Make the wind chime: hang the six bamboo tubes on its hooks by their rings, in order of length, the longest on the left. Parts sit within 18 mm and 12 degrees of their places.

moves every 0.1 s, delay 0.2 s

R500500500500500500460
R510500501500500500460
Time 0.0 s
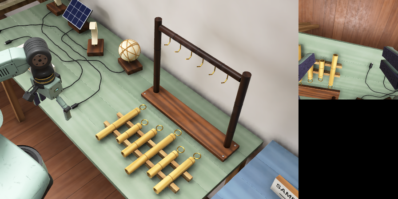C547 R419723444500600500418500558120e341680403

R524499502501501500460
R539499504501502499460
R550498504501503499460e529499544
R555498505502503498460e535499546
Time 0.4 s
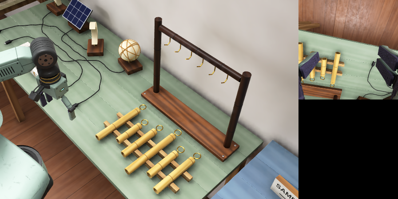C547 R428723445501600501419500559100e346677409

R556497505502503498460e539496542
R554496504502503498463e542501541
R554495504502503498500e544502538
R555496506502503498500
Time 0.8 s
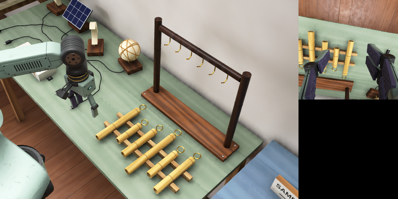C547 R451722447502600503422500563063e362676428

R555495505502503498500e548500530
R554493505502503498500e550506529
R555493505502504498500e550502523
R554493505502504498500e549494514
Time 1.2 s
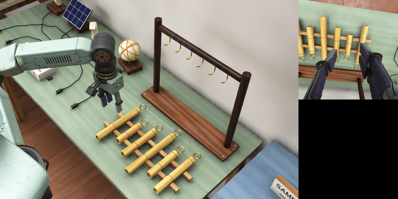C547 R474719449504600505425500566045e383677441

R553492505502504498500
R555490505502504498500
R554490505503504497500
R550489505503504497500e548506507
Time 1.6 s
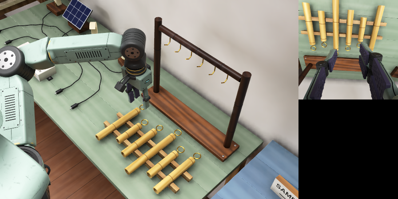C547 R500716451507600507429500571045e405674446

R545487505503504497500e544509505
R531491504502503498500
R515495502
hold
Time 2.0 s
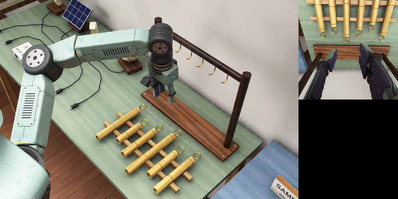C547 R516712452510599509433500574045e423676448

hold
hold
hold
hold
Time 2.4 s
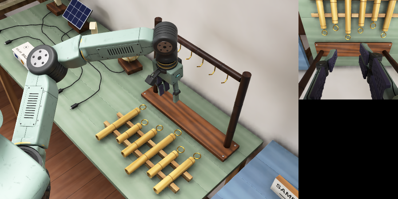C547 R516711452510599509433500574045e423676448

R500504500
R500509500e499509500
R500515500e500516500
R500520500e500521500
R500524500e499522501
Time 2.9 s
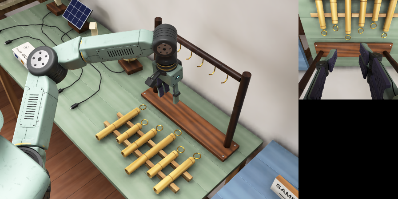C547 R516715452510599509433500574045e423679448

R499526500e499523501
R500523500e499522500
R500523500e500522500
R500522500e500522500
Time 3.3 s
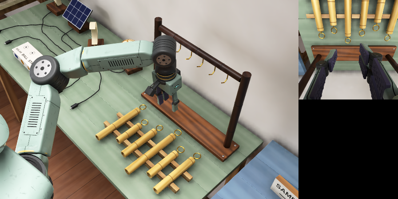C547 R516725453510599509433500574045e423689448

R500523500e500523500
R500522500e500523500
R500522500e500522500
R500520500e500521500
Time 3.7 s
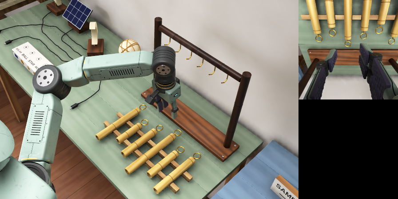C547 R516735453510599509433500574045e423698448

R500521500e500521500
R500521500e500521500
R500521500e500521500
R500520500e500520500
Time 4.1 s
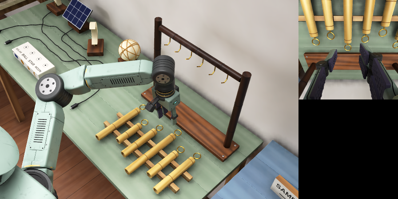C547 R516745453510599509433500574045e423707448

R500520500e500520500
R500520500e500520500
R500520500e500520500
R500520500e500520500
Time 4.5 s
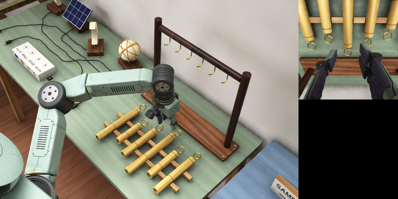C547 R516752453510599509433500574045e423715448

R500516500e501518499
R500510500e501514498
hold
hold
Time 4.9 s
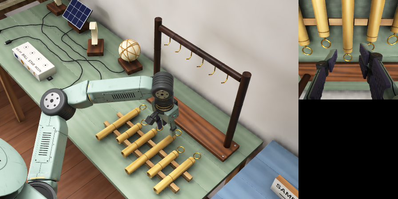C547 R516759453510599509433500574045e423723448

hold
R500502500
hold
R500502500
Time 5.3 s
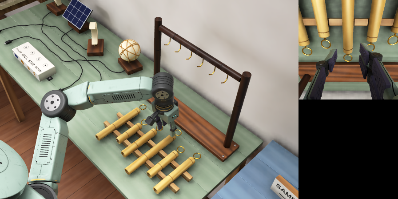C547 R516759452510599509433500574045e423723448

R498510498497500504500
R496519496494500507500
R496528495493500507500
R496532496494500506500
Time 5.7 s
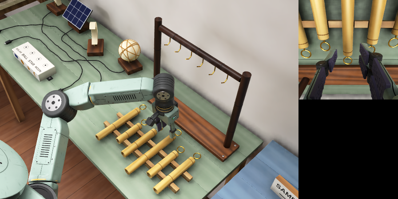C547 R515763452505600505433500574045e425725448

R498532498
R500527499499500501493
R500520499
R500515500
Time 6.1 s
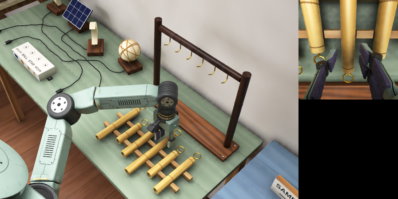C547 R514775451500600500433500574044e426731451

hold
R500502500
R500500500
R500500500500500500481
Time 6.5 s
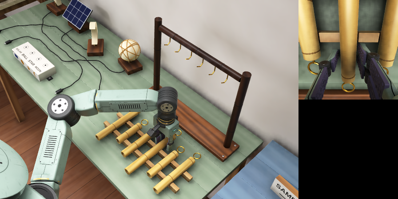C547 R514779450500600500433500574038e425733451

hold
hold
hold
hold
hold
